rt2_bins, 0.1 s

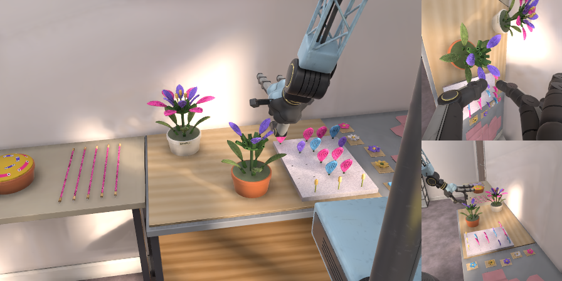R 625 210 296, 70 9 -71, 71 -2 70, 17, tips 0 -21 176, 30 123 159, 0 19 178, -30 118 163. Camera -433 467 864, 86 -6 -51, -9 -100 -3

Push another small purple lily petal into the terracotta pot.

0 137 119 128 131 130 130 226 128 128 128 128 128 128 128 128 128 128 129 128
